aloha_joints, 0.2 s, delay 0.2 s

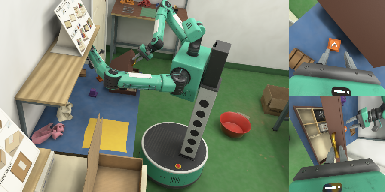R joints 125 18 -101 133 -108 74 14, 441 29 978, 63 21 -75, 71 23 67, 16. L joints 95 33 -96 76 115 -84 -82, 665 154 855, -19 -29 -94, -84 54 0, 50. Torso joints 480. Base. Camera -142 1690 2007, 22 -76 -61, -92 -36 13
[1.658, 0.577, -1.683, 1.330, 2.005, -1.465, -1.423, 0.45, 2.182, 0.310, -1.762, 2.320, -1.886, 1.286, 0.237, 0.14, 0.480, 0.000, 0.000, 0.000]

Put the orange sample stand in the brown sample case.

[1.652, 0.534, -1.674, 1.308, 1.995, -1.468, -1.417, 0.45, 2.182, 0.309, -1.762, 2.319, -1.886, 1.286, 0.237, 0.14, 0.481, 0.000, 0.000, 0.000]
